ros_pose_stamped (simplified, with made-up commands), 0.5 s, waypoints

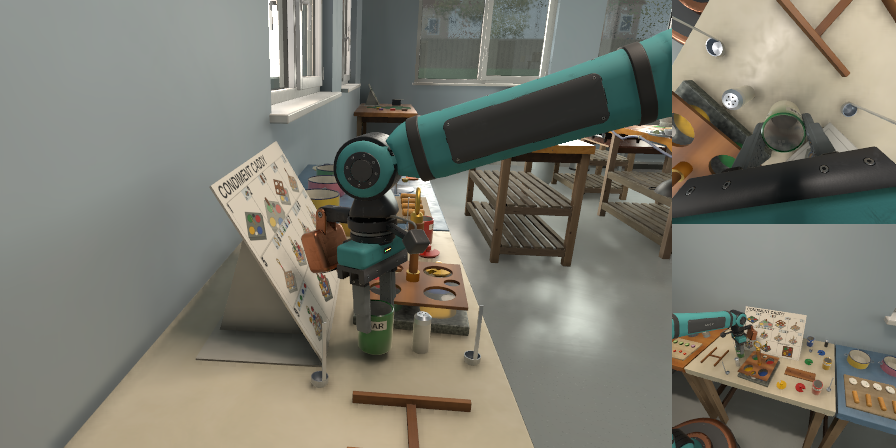R 573 -41 65, -8 4 -100, 46 89 0, 50. Camera 503 576 408, 20 -93 -31, -98 -21 1
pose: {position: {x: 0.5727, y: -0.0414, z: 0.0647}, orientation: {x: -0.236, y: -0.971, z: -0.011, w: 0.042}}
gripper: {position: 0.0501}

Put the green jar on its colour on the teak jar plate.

pose: {position: {x: 0.5740, y: -0.0899, z: 0.1347}, orientation: {x: -0.048, y: -0.998, z: -0.004, w: 0.044}}
gripper: {position: 0.0401}
